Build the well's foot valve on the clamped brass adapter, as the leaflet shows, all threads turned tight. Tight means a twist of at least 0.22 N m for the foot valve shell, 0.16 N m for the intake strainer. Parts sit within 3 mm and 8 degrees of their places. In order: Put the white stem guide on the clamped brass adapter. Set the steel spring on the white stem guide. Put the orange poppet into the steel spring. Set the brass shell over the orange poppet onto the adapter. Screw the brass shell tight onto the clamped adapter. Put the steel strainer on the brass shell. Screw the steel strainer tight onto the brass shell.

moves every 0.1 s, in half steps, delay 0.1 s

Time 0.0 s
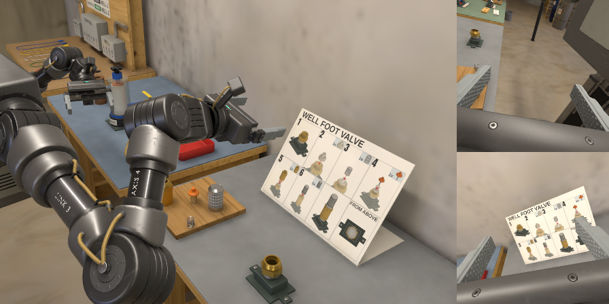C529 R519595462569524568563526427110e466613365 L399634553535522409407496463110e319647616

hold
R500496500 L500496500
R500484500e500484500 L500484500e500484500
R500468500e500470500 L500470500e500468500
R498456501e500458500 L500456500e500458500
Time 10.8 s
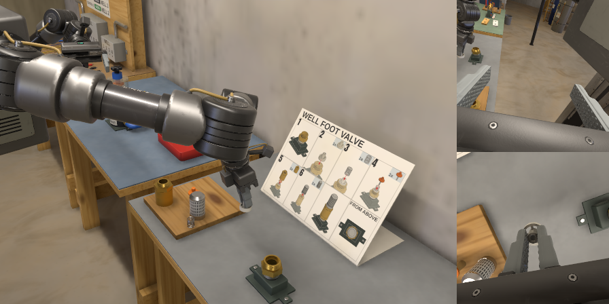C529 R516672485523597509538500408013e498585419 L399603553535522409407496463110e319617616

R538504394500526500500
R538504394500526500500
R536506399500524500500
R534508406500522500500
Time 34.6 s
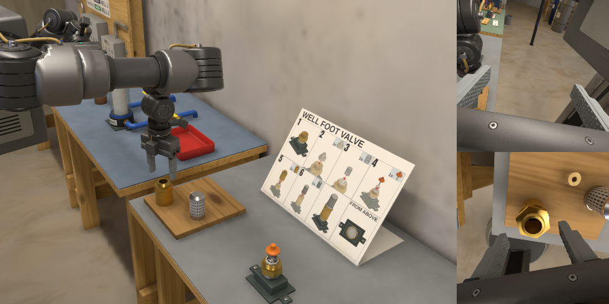C529 R452677532500600500584500446068e485581488 L399603553535522409407496463110e319617616

R499542498
R500534500
R500526500
R500518500
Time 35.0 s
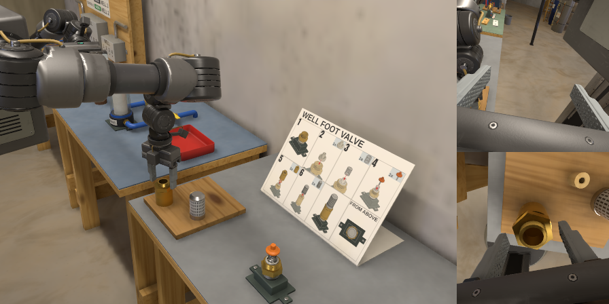C529 R452686532500600500584500446068e483587489 L399603553535522409407496463110e319617616

hold
hold
hold
R500500500500500500460
R500500500500500500460
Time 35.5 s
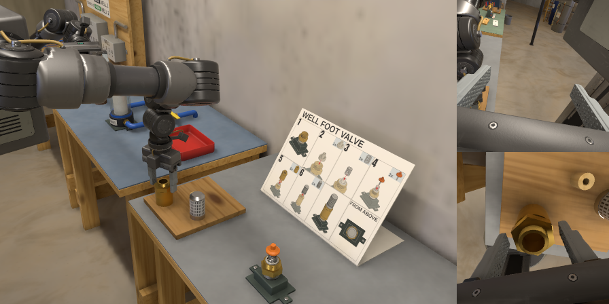C529 R452687532500600500584500446068e483588489 L399603553535522409407496463110e319617616

R499500498500500500460
R499500498500500500460
R498500501500500500490
R498500501500500500490
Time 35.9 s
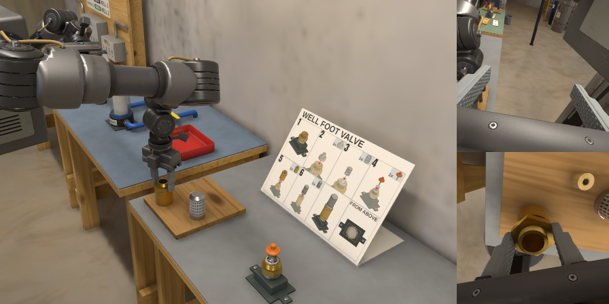C529 R453687532500600500584500446049e483588489 L399603553535522409407496463110e319617616

R498500501500500500490
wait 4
R500488500
R499472498
R503444497500498500500
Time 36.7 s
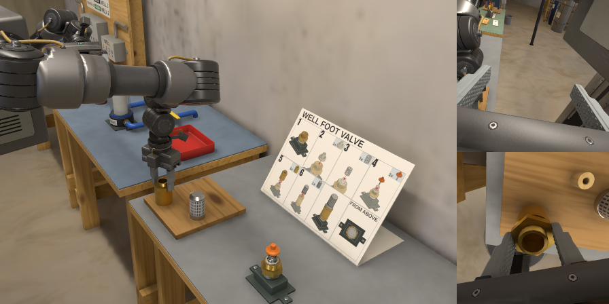C529 R452685532500600500584500446050e483587488 L399603553535522409407496463110e319617616

R508420491500496500500
R524408477500490500500e530426471
R539414459500484500500e537430452
R558434440500476500500e543442428 Le500500500
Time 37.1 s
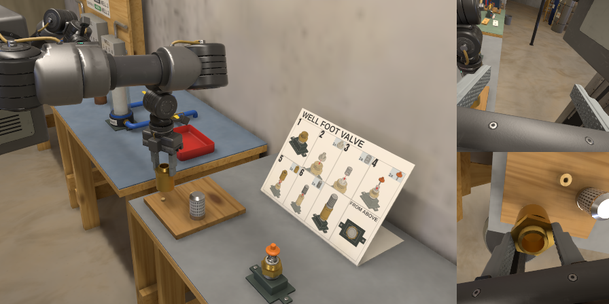C529 R457668527500600500588500452050e489574482 L399603553535522409407496464110e318616616

R571458428500470500500e545454413
R576476420500468500500
R577480421500468500500
R578484419498466501500
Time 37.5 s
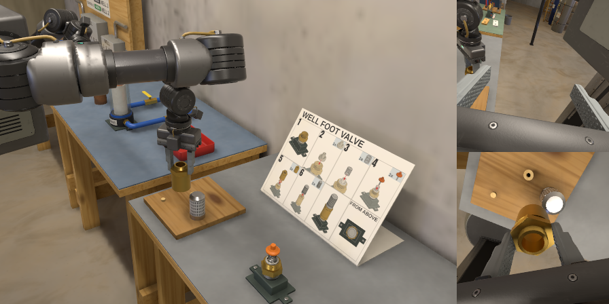C529 R470662513500600501596500470050e496567468 L400603553535522409407496463110e319617616

R575484422498466501500
R577484421500466500500
R576484420499468498500
R576484420499468498500e503480408
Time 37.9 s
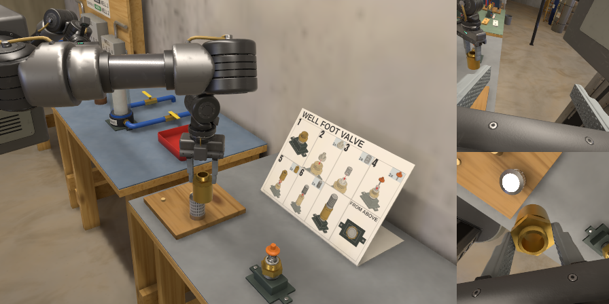C529 R489659493500600500600500498050e501563440 L399603553535522409407496463110e318617616

R575484422500466500500e498482412
R575482422500466500500e494486413
R575482422500466500500e490488421
R575484422500466500500e488486428
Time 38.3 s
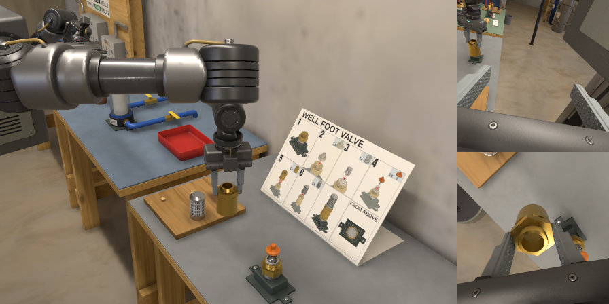C529 R503657478500600500598500519050e500561426 L399603553535522409407496463110e319617616

R575484422500466500500
R575482422499466498500
R573486423499468498500
R566494432499472498500
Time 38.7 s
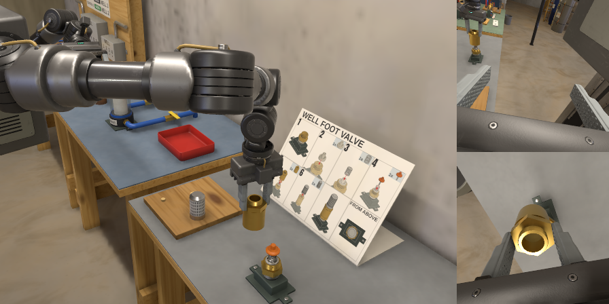C529 R519654461500600501590500543050e497559412 L400603553535522409407496463110e319617616

R555506444500476500500
R532516468498484501500
R511520490
R500512500
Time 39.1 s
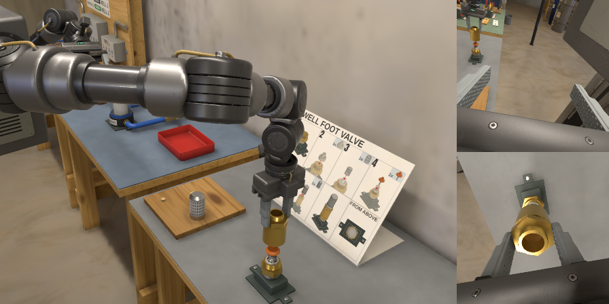C529 R529656451499600500583500556050e496560406 L400603552535522409407496463110e319617616

hold
hold
hold
hold
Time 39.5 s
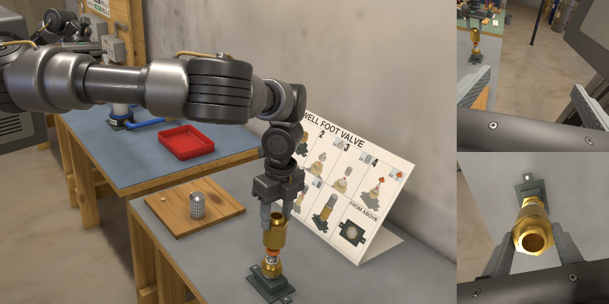C529 R529658451500600500583500556050e496561407 L399603553535522409407496463110e319617616

hold
R499496503
hold
hold
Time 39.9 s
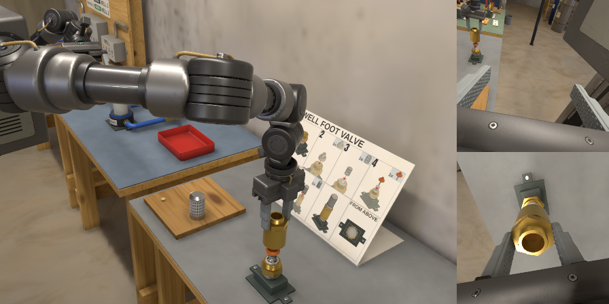C529 R529658451500600500583500556050e496561407 L399603553535522409407496463110e319617616

hold
R498506501
R498516501
R498530501
R498538501
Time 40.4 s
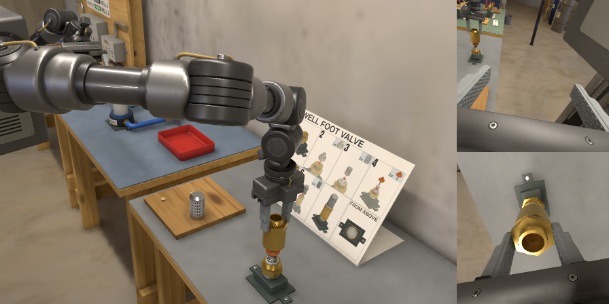C529 R529661451500600500583500556050e497563408 L399603553535522409407496463110e319617616

R497542499
R497538499
R498526501
R500516500
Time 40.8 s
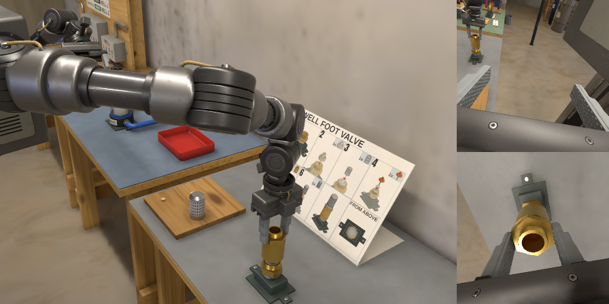C529 R528669451500600500583500556050e497567410 L400603553535522409407496463110e319617616

R500512500
R498510501e502500506
R498504501
R498498501502500499500
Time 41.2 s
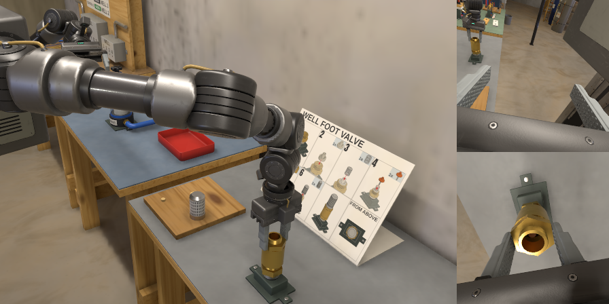C529 R528673451500600499583500556050e498568411 L399603553535522409407496463110e319617616

R499498503
hold
R499498503502506499500
R499498503502534499500
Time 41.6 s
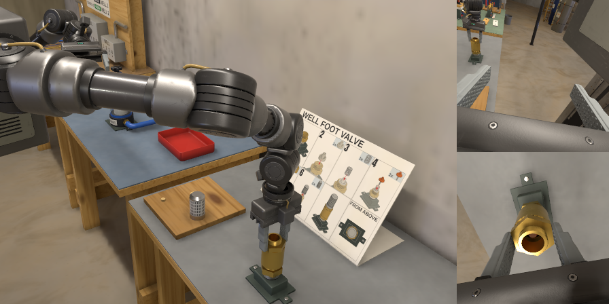C529 R528673451500600500584500554050e498568411 L399603553535522409407496464110e319617616

R499498503502566499500
R499498503502594499500
R499498503502610499500
R499498503501616497500
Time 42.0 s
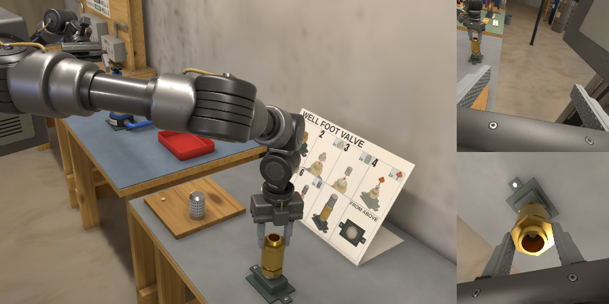C529 R528673451499600500600500495050e497571410 L400603553535522409407496463110e319617616

R499498503501618497500e497508492
R499498503501620497500
R499498503501620497500
R499498503499620498500
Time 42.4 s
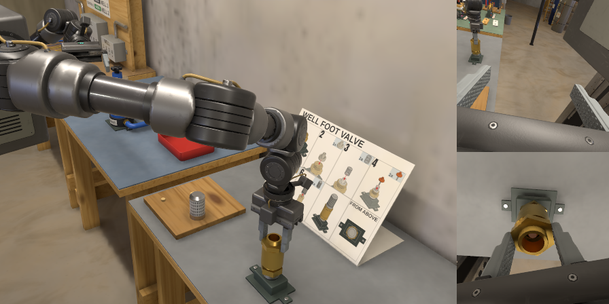C529 R529673451499600500569501428050e497572409 L400603552535522409407496464110e319617616

R499498503499620498500
R499498503499618498500
R499498503499620498500e499506498
R499498503499622498500
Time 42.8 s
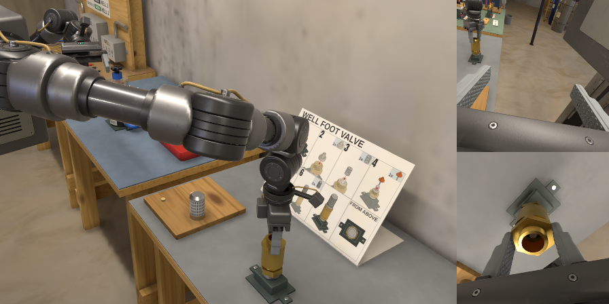C529 R529673451500600501490501400050e496576408 L400603552535522409407496463110e319617616

R499498503499620498500
R499498503500618500500
R499498503500620500500
R499498503500620500500
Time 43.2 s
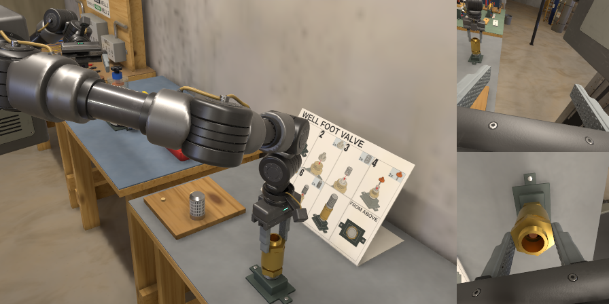C529 R529673451500600501412500453050e496578407 L399603552535522409407496463110e319617616

R499496503500620500500
R499496503500618500500e500506500
R499496503500620500500
R499496504500620500500
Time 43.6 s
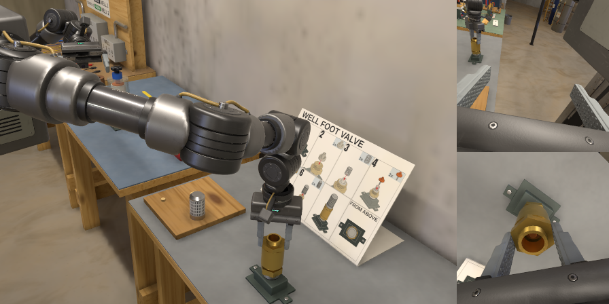C529 R528673451500600500407500537050e495580406 L399603553535522409407496463110e319617616

R499496504500620500500
R499496504500618500500e498508501
R499496504500618500500
R499496504500598500500
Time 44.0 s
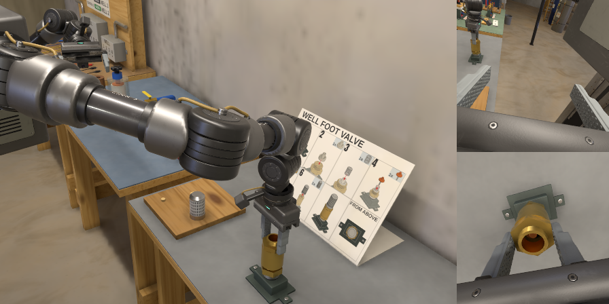C529 R528674451500600500458500591049e495582406 L399603552535522409407496464110e319617616

R499496503500574500500
R499496503500542500500
hold
hold
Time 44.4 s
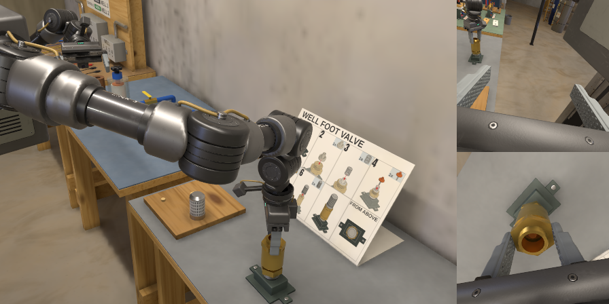C529 R528674451500600500502500600049e494584406 L399603553535522409407496463110e319617616

hold
R499500503500500500517
hold
hold
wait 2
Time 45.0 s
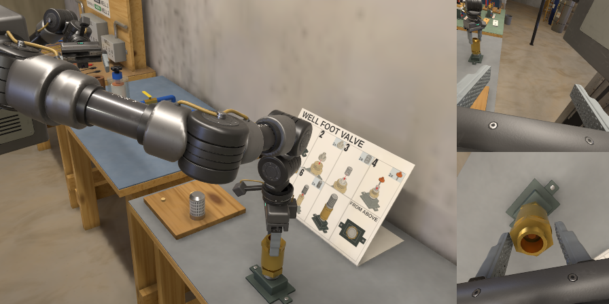C529 R528674451500600500502500600067e494584406 L399603553535522409407496463110e318617616

hold
R500498500500482500500
R500498500500446500500e503488501
R500498500500412500500
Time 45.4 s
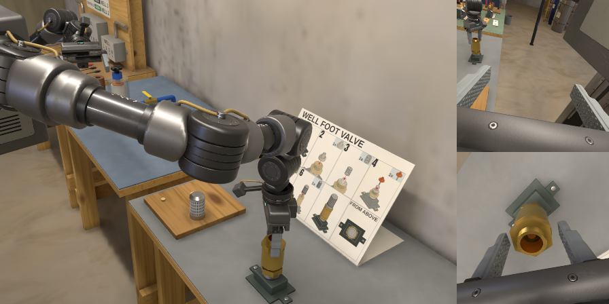C529 R528674451500600500492500600067e494584406 L399603553535522409407496463110e318617616

R500500500500392500500
R500500500500384500500
R500500500500380500500
R499498498500380500500e503488501
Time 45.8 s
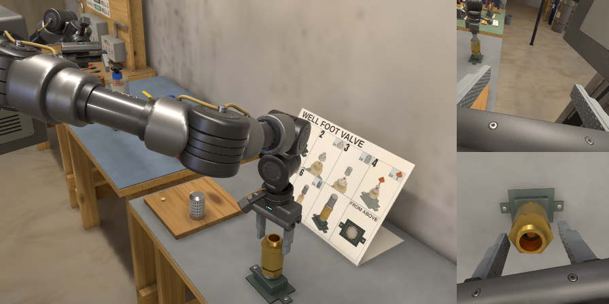C529 R528674451500600500417500555067e495581406 L399603553535522409407496463110e319617616

R500498500500378500500
R500500500500382500500
R500500500500382500500e504486505
R499500498500378500500
